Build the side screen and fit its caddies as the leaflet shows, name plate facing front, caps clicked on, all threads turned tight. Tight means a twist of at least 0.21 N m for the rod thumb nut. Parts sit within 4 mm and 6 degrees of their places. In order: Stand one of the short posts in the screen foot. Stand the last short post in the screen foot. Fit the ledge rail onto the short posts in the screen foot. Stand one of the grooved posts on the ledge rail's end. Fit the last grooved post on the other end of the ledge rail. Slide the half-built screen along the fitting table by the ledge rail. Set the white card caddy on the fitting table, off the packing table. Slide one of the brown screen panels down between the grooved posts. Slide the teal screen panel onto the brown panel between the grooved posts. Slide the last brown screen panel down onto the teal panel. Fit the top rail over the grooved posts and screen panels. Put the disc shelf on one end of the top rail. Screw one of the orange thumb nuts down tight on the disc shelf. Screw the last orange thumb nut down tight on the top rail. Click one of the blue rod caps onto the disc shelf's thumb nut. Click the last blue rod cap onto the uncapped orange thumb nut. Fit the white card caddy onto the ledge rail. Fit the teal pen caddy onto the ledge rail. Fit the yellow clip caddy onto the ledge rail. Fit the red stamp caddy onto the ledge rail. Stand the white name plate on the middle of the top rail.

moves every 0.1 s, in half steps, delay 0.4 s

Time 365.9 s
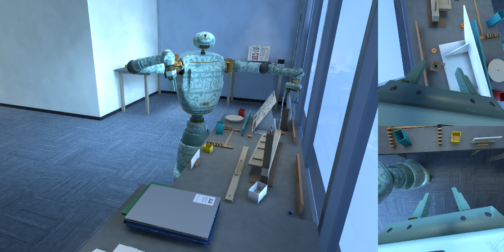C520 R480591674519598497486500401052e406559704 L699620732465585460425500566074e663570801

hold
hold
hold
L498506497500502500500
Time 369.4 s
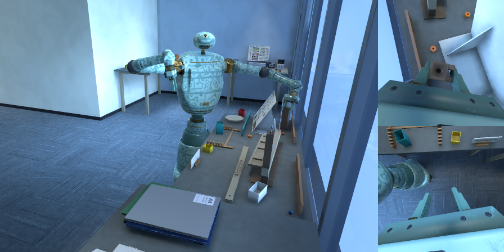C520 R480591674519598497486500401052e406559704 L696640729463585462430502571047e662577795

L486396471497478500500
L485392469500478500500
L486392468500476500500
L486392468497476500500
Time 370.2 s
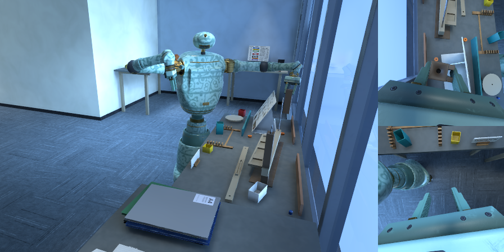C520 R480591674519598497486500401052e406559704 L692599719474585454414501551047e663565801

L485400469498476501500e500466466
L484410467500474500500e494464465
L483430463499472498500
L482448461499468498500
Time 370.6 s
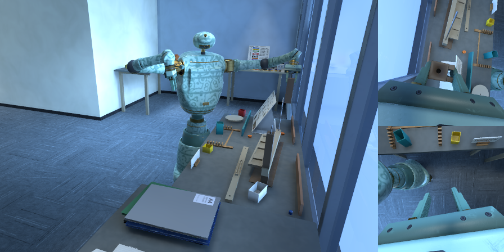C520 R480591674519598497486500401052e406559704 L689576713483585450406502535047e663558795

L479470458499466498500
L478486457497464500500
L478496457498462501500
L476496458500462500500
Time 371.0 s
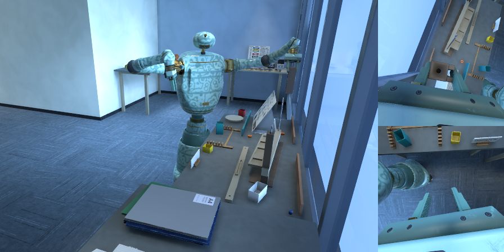C520 R480591674519598497486500401052e406559704 L686559706493585448401501516047e662551788

L475496456500462500500
L475496456500462500500
L476498458500462500500
L475498459499462498500
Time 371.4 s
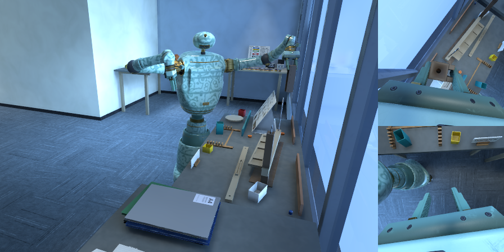C520 R480591674519598497486500401052e406559704 L681557697506585448401501489047e661549783

L475498459499462498500
L475496459500462500500
L475496459500462500500
L475496459499462498500
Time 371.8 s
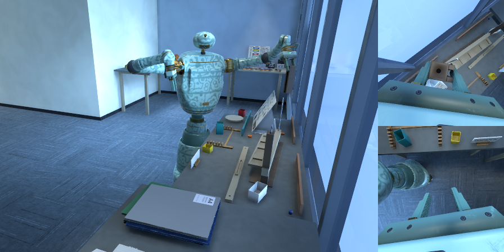C520 R480591674519598497486500401052e406559704 L677557688519585451406501465047e660546777

L476498461499464498500
L476498461499464498500
L474496462499462498500
L474496462497464500500
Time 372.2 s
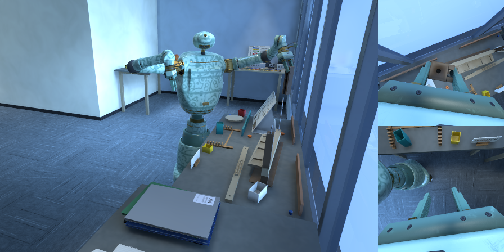C520 R480591674519598497486500401052e406559704 L672557679532585459420501440047e656542767

L478496467497468500500
L481498474500474500500
L485496483500482500500
L490496490500488500500
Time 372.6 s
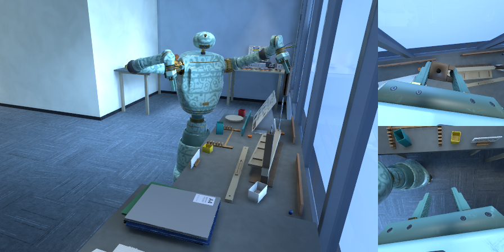C520 R480591674519598497486500401052e406559704 L667557670542585469440501420047e648537754

L496498495
hold
L500498503499500498500
hold
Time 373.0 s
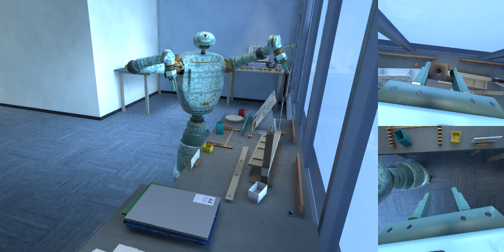C520 R480591674519598497486500401052e406559704 L663557664547585478457500410047e639534744

hold
hold
hold
L498502501
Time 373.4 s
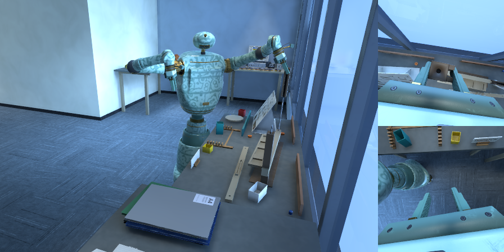C520 R480591674519598497486500401052e406559704 L663557663548585478459500409047e639534744

L497506500498502501500
L498510501
L498514501
L498514501
L498512501
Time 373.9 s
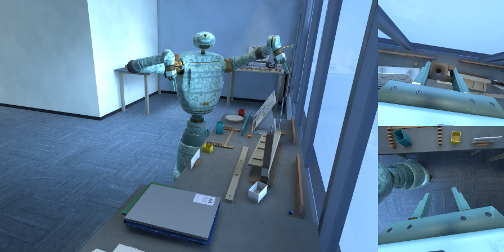C520 R480591674519598497486500401052e406559704 L663557663548585478459500409047e639534744

L501508502
L501506502
hold
hold
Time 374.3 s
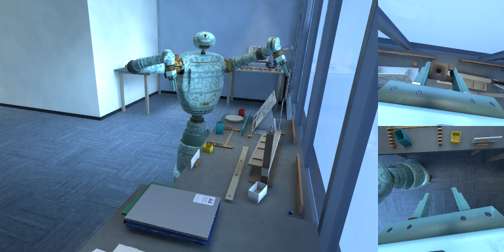C520 R480591674519598497486500401052e406559704 L662561663547585477458499409047e640536744

hold
hold
hold
L498498504
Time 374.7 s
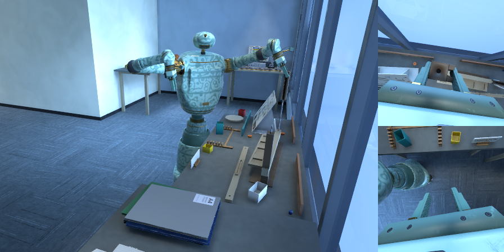C520 R480591674519598497486500401052e406559704 L663562663547585477458499409047e641537744

hold
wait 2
L498506501e501496504
L500518503
L501534502
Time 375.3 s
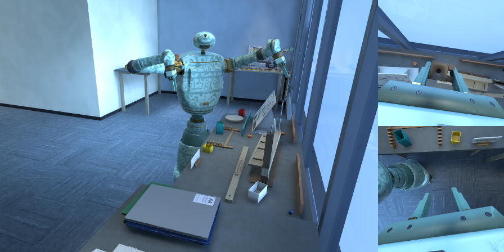C520 R480591674519598497486500401052e406559704 L663562663547585477458499409047e641536745

L501550502
L500566503
L498572501
L498574501
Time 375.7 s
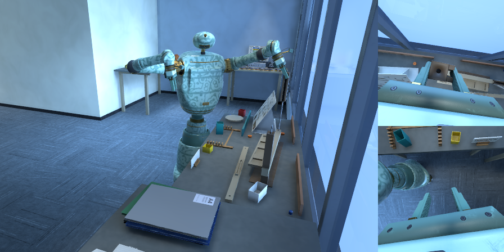C520 R480591674519598497486500401052e406559704 L663567663547585477458499409047e642537746

L500574503
L500574503
L500574503
L498574501
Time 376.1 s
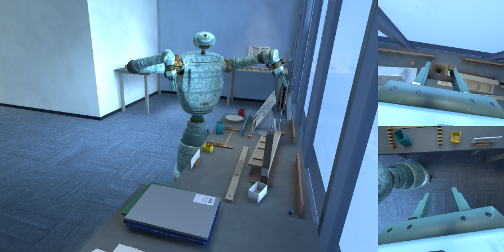C520 R480591674519598497486500401052e406559704 L663580663547585477458499409047e645543747

L498574501
L500572503
L500568503
L500560503
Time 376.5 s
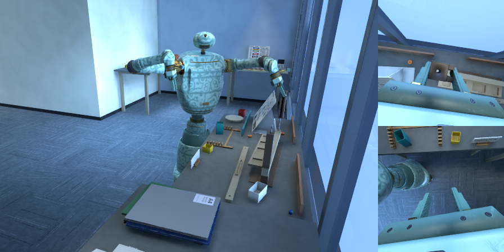C520 R480591674519598497486500401052e406559704 L663596663547585477458499409047e648550747

L500550503
L498534501e498510497
L498522501
L498510501
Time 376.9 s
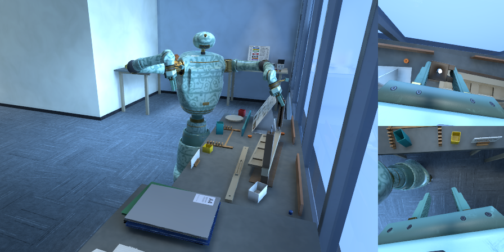C520 R480591674519598497486500401052e406559704 L663612663547585477458499409047e649558747

L500506503
L500502503
hold
hold
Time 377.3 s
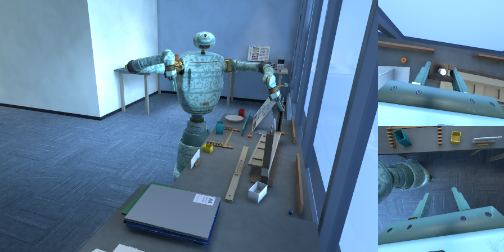C520 R480591674519598497486500401052e406558704 L663619663547585477458499409047e648562746

L500504500500500500517
hold
hold
L500498503
hold
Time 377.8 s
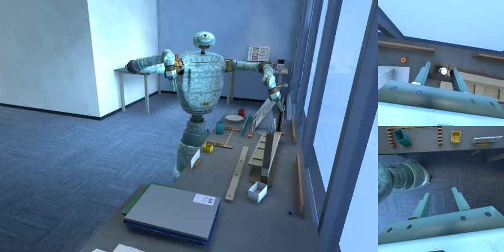C520 R480591674519598497486500401052e406559704 L663619663547585477458499409058e648562746

hold
hold
L497490502
L492478503
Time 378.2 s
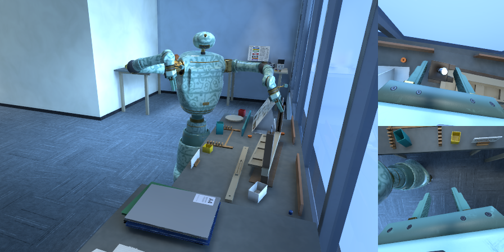C520 R480591674519598497486500401052e406559704 L663620663547585477458499409064e648562746

L489460505
L486444508500500500474
L481426509
L480414510
L480412510
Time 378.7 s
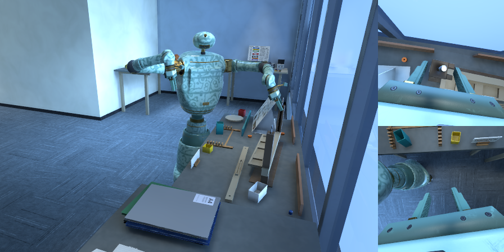C520 R480591674519598497486500401052e406559704 L662615664547585477458499409064e649560747

L481418509
L488438507
L492460503
L494478502
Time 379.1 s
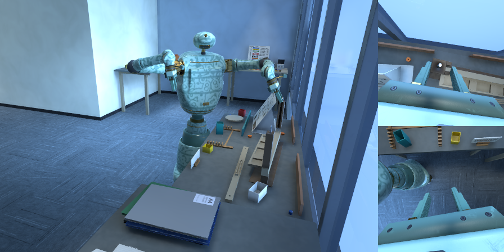C520 R480591674519598497486500401052e406559704 L659600665548585477458499409047e649552748

hold
hold
hold
hold
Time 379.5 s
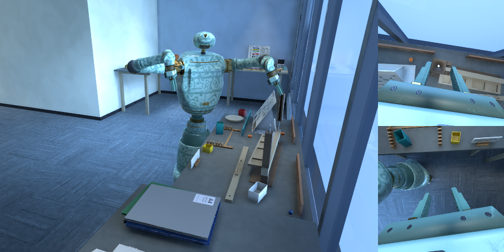C520 R480591674519598497486500401052e406558704 L658592665548585477458499409047e648548749

hold
B502499499
B504498499
B505497499
B506495499
B507494498
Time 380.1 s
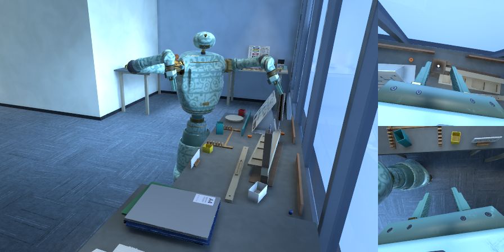C520 R480591674519598497486500401052e406559704 L658591665548585477458499409047e648548748

B509494497
B511493496
B512491496
B513490496
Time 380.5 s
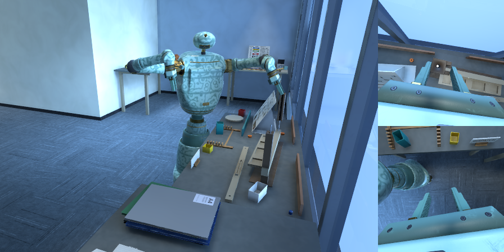C520 R480591672519598497486499401052e406558702 L659591664548585479459500409047e648548746

B515490496
B516489496
B517489497
B518488497
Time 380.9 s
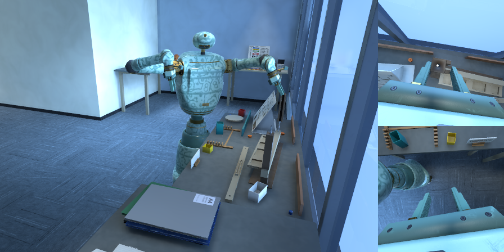C520 R477591666519598497485499401052e404559697 L656591658548585480459501409047e646548738

B519487496
B520486496
L485490486 B521485496
B522484495
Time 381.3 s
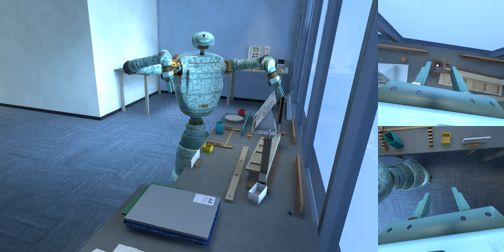C520 R475590658519598496484499401052e402558689 L654592648547585479458501409047e644548728

B523484495
B524484495
B525483495
B526482495
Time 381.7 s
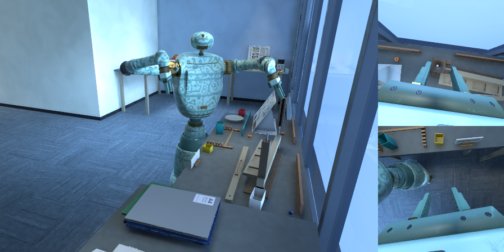C520 R472591649519598496483499401052e399559683 L650592637547585478457501410047e642548720

B527481493
L497502492502500499500 B499501500
hold
hold
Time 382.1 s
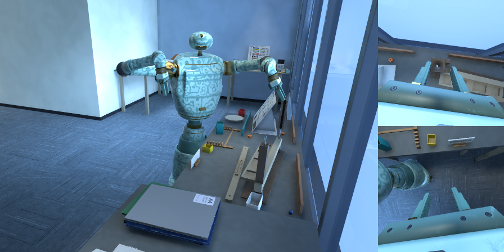C520 R467590637519598496481499402052e395558670 L644590621547585476454500411038e638547702

hold
hold
hold
hold
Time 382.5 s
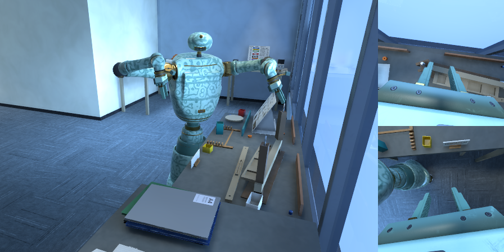C520 R469590631519598497486500401052e392555664 L646590623548585479459500409038e636546707

hold
hold
hold
L508504497 B500500500
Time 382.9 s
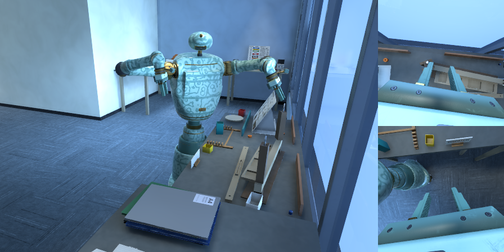C520 R469591636519598496481500402052e395558671 L646591620546585477454501411038e639547703

hold
L501496504
hold
hold
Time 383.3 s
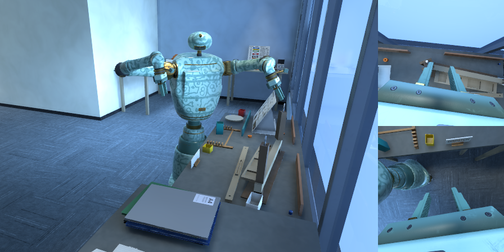C520 R467591636519598496481500402052e396559671 L644590620547585476454501411038e639547702

hold
B501500501
B502498501
B504495501
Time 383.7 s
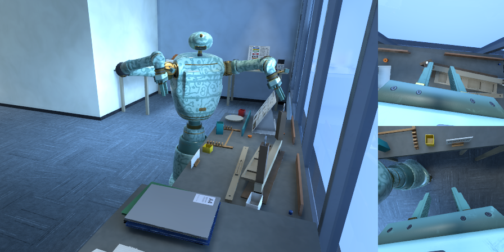C520 R467591637519598496481500402052e396559671 L644590620547585476454501411038e639547702

B507492502
B509489503
B510487504
B512485505
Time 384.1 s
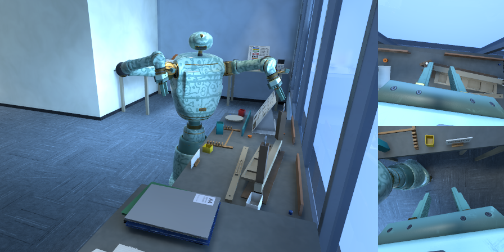C520 R467591636519598496481500402052e395559670 L644590619547585476454500411038e639547701

B515482506
B517480507
B518478507
B520476508
